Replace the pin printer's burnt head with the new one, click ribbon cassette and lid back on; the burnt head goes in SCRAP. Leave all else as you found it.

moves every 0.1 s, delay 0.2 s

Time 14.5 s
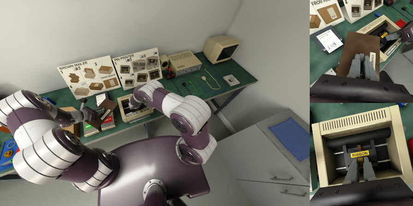C558 R462696365486591539593499536017e497587314 L407672342533573560588500452013e410568287

hold
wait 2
R502504499
R502502498
R502499498
R502496497
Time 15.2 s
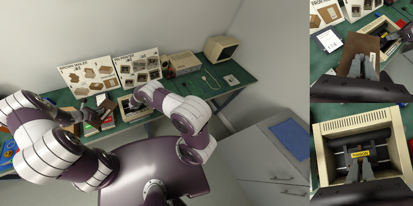C558 R462696365485591540593499536013e497587314 L407672342533573560588500452013e410568287

R502493497
R502491497
hold
hold
hold
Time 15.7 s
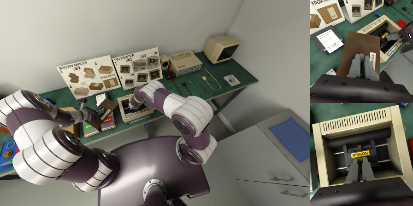C559 R463696363486591539593499536013e499586311 L407672341533573560588500452013e411568285

hold
R502489497
R502488497
hold
hold
R502487497
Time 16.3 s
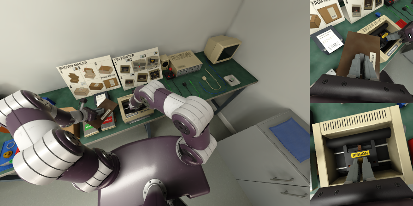C559 R463696363486591539593499537013e499586311 L408672341533573560588500452013e411568285

R502485497
hold
hold
hold
hold
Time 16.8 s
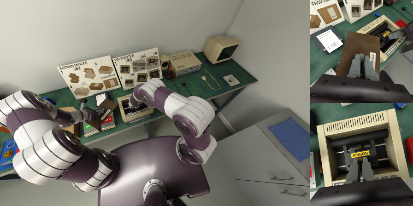C558 R462692364486591539593499536013e498583313 L407672342533572560588500452013e410568287

R502485500
R504471502
R515469513501502501500
R528476526503503501500
R536488535503504501500
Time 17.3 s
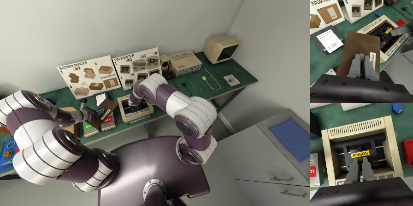C558 R464685365485591540593499536013e499578312 L407672342533573560588500452013e411568286

R539498539504504501500
R539504539505504501500
R540506539505505501500
R540506539505505502500
R540506539506505502500
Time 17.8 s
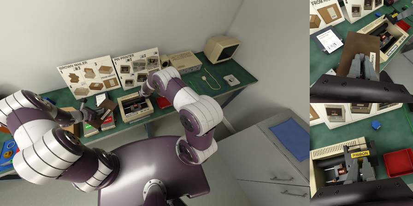C559 R483682384486588546596499529013e510576319 L407672342533573560588500452013e410568286

R539507538506505501500
R539507539506506501500
R539508539505505501500
R538512538505505501500
R533522532505505501500
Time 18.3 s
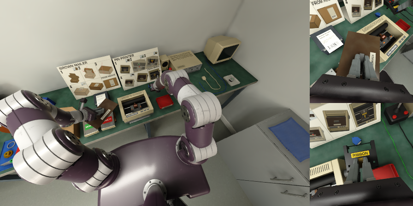C559 R502686404488583554598500521013e522587328 L407672342533573560588500452013e410568286

R526532525505504501500
R516537515504503500500
R507537505504503500500
R502531500
R500522499
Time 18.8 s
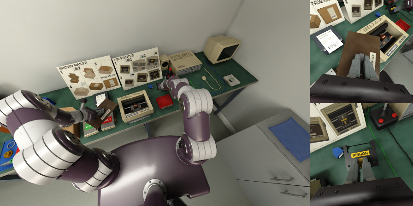C559 R518703419492579561599500513013e529606335 L407672342533573560588500452013e410568286

R500515499
R500511498
hold
R501501498
hold
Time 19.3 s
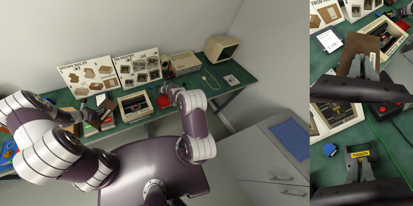C559 R518713420493578563599500512013e529620333 L407672342533573560588500452013e410568286

hold
R501499499500500500500
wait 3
R500499499500500500510
R500499499500500500504
hold
